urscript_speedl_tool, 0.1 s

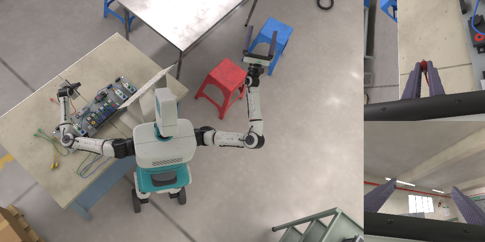R 525 1133 1066, 11 -63 77, 97 24 6, 128. L -535 1842 1117, 1 75 67, 68 48 -55, 14. Base. Camera 1995, 9 90 43, 99 -10 0

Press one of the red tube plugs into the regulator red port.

speedl(in_tool([0.000, 0.000, 0.000, 0.00, 0.00, 0.00]), a=5) # right
rq_move(0) # right
speedl(in_tool([0.171, 0.051, -0.073, -0.12, -0.22, 1.45]), a=5) # left
rq_move(255) # left
set_base([0.000, 0.000, 0.00])
